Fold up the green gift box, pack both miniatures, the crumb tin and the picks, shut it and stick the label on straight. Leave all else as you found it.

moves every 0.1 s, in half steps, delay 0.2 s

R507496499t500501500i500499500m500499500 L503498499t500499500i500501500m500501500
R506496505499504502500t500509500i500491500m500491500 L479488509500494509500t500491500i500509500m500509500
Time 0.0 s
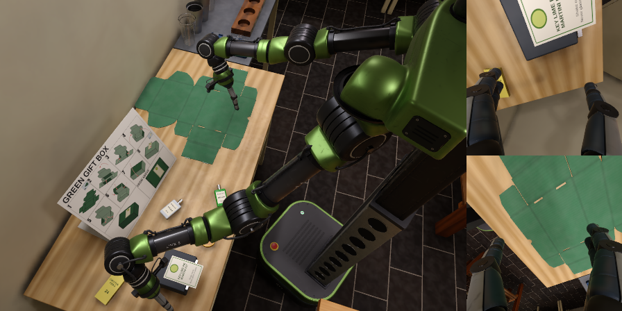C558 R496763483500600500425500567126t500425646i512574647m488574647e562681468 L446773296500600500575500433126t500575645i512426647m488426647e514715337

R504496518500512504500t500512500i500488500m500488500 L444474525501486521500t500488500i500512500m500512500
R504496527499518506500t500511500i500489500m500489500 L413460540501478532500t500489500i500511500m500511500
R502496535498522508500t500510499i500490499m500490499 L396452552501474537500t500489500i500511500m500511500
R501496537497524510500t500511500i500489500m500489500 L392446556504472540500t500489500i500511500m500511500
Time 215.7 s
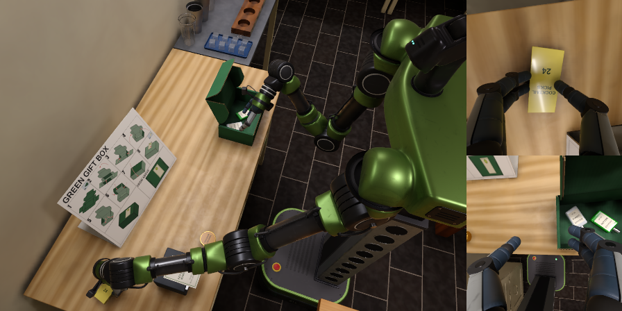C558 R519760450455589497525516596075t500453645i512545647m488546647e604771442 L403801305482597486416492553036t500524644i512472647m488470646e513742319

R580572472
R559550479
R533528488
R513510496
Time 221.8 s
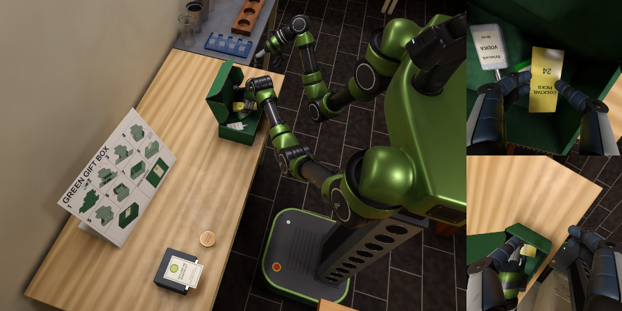C558 R544762532480598506595518526075t500453646i512545647m488546647e600763471 L521794499479598506496494600036t500525645i512473647m488471646e560743395

hold
hold
hold
hold
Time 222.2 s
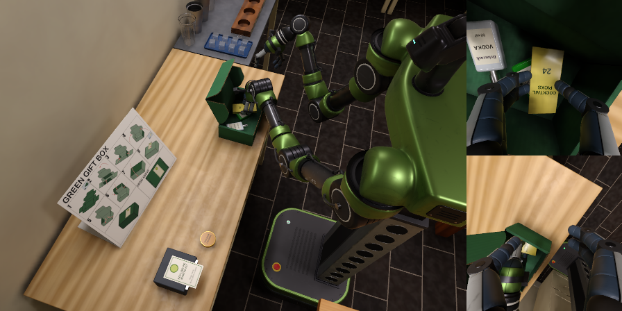C558 R544762531480598506595518526075t500453645i512545647m488546647e600763471 L521796499478597507496492600036t500525644i512472647m488471646e560743395

hold
R499498497
hold
hold
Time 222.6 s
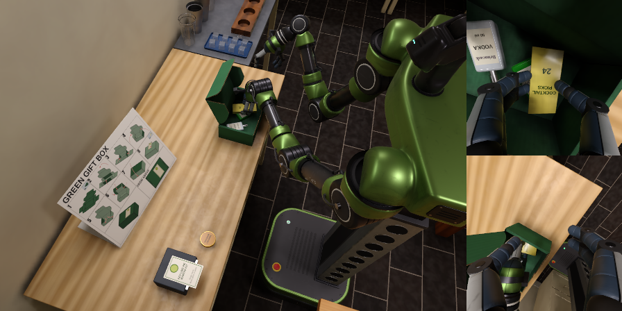C558 R544762532480598506595518526075t500453645i512545647m488546647e600763471 L521796499478597507496492600036t500525644i512472647m488471646e560743395

L501498498500500500500
hold
hold
hold
hold
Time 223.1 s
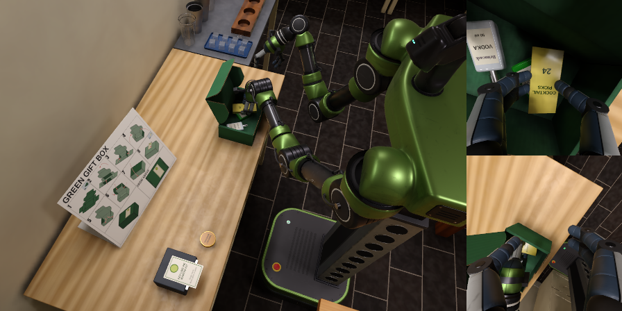C558 R543762532480598506595518526075t500453645i512545647m488546647e600763471 L521796499478597507496492600036t500525644i512472647m488471646e560743395

hold
L502498496
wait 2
L501498498
Lt500491497i500507498m500505499
Lt500498500i500501500m500501500
Lt500501500i500499500m500499500
Lt500503500i500498500m500498500
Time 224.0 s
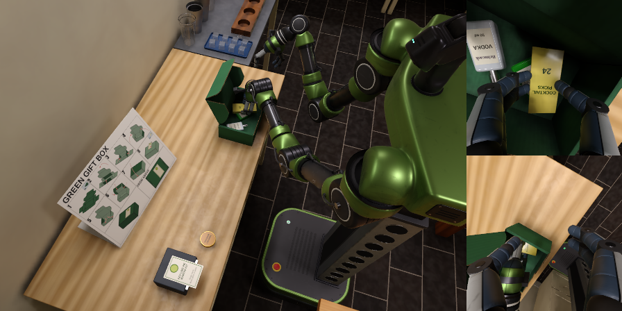C558 R543762532480598506595518526075t500453645i512545647m488546647e600763471 L521796499478597507496492600036t500525644i512472647m488471646e560743395

Lt500504500i500496500m500496500
Lt500508500i500494500m500494500
Lt500508501m500496500
hold
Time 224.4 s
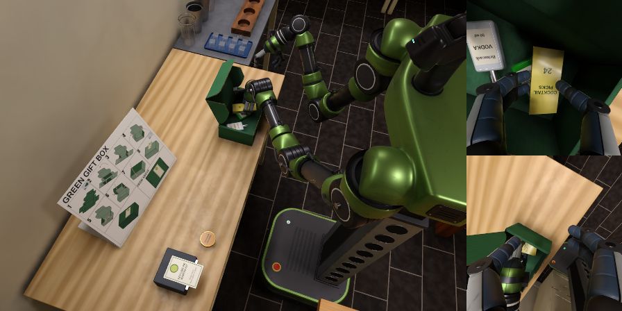C558 R543762532480598506595518526075t500453645i512545647m488546647e600763471 L521796499478597507496492600041t500527644i512470647m488469646e560743395

Lt500504501
hold
hold
hold
L502490496
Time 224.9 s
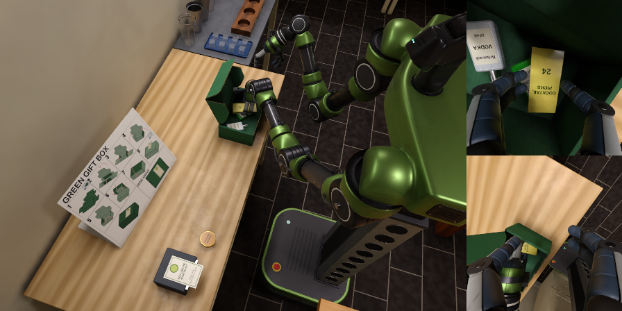C558 R543762532480598506595518526075t500453645i512545647m488546647e600763471 L521796499478597507496492600054t500536646i512465647m488465646e560743395

L503472495498500499500
L503444495
L503412495
L499394481
L495406445497498501500
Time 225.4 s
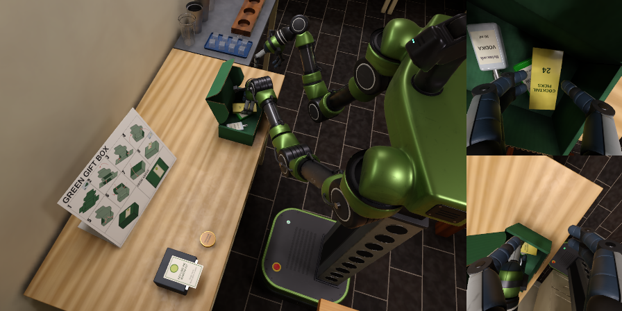C558 R543762532480598506595518526075t500453645i512545647m488546647e600763471 L521793499479597506496493600054t500536646i512465647m488465646e560743395

L488430406496498500500
L484456376
L481472364494498499500
L479486360494496499500
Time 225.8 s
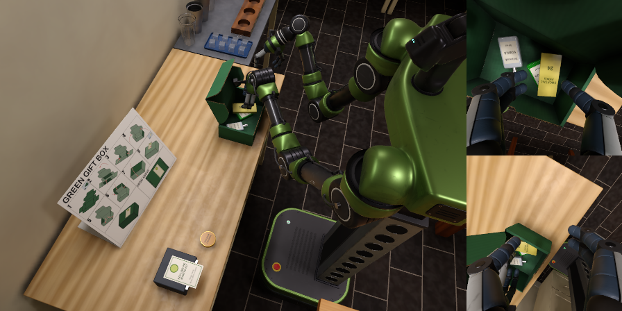C558 R543762532480598506595518526075t500453645i512545647m488546647e600763471 L520778493478597505496494600054t500536646i512465647m488465646e560746392

L477494359494496499500
L474500360495496497500
L472504359495496497500
L470508360495494497500
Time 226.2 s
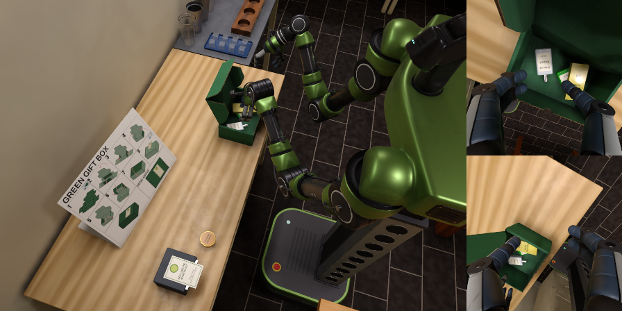C558 R543762531480598506595518526075t500453646i512545647m488546647e600763471 L517775471479598503494496600054t500536646i512465647m488465646e560756379

L467512361493494496500
L466514362493494496500
L463514363493494496500
L463514363495494497500
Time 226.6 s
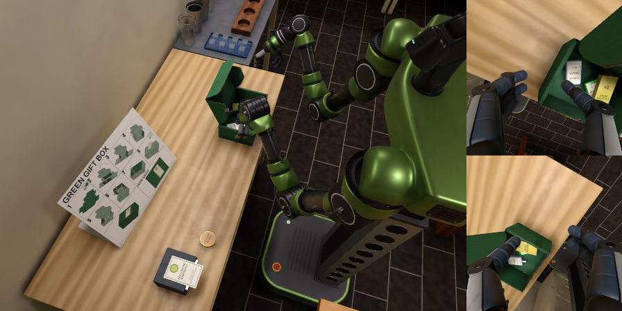C558 R543762532480598506595518526075t500453645i512545647m488546647e600763471 L512776449480598500492498600054t500536646i512465647m488465646e561763365

L461514364495494497500
L461514364495494497500
L460514366496494495500
L459516368496494495500
